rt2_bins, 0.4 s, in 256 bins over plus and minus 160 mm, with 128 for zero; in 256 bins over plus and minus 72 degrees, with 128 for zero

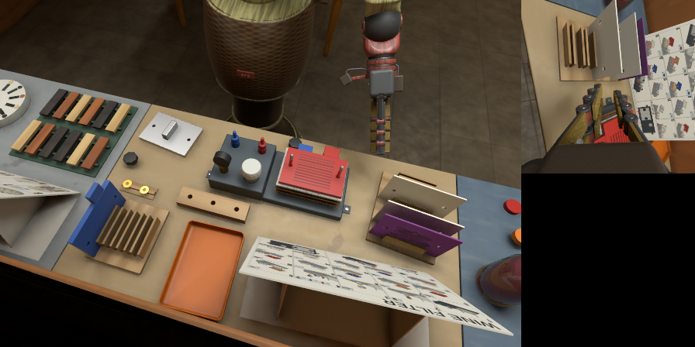R 476 421 149, 66 26 -70, 75 -16 65, 19. Base. Camera 983 226 785, -49 -10 -87, -23 97 2

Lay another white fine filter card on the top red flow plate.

0 158 169 146 135 169 136 218 128 128 128
